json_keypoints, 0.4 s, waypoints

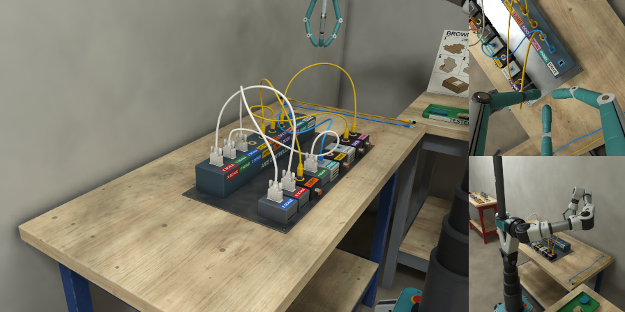R 530 -115 311, -9 20 -98, 40 -89 -22, 19, tips 0 -17 197, 14 8 197, -14 8 197. Base. Camera -24 1142 532, 52 -75 -41, -82 -58 0
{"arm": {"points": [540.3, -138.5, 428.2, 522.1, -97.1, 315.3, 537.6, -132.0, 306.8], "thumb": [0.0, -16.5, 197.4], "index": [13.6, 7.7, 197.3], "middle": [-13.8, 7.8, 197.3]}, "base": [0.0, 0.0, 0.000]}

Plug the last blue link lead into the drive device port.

{"arm": {"points": [483.6, -254.1, 420.2, 442.5, -218.1, 312.9, 456.3, -230.3, 305.3], "thumb": [0.0, -5.3, 194.8], "index": [0.2, 0.1, 193.3], "middle": [-0.4, 0.2, 193.3]}, "base": [-0.1, 0.2, 0.000]}
